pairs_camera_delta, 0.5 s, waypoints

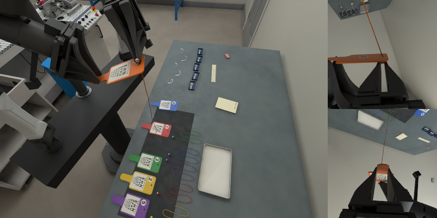R -172 -81 410, 84 30 46, -7 -77 63, 25. L -63 -124 388, 15 90 -41, 95 -25 -20, 8. Camera 1517, -6 -58 -81

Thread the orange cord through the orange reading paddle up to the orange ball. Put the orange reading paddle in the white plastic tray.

R: position x=-4 y=+1 z=+0 rotation rx=-0.1 ry=-0.7 rz=+0.6 grip=-10 | L: rotation rx=+0.1 ry=+0.0 rz=+0.0 grip=-8
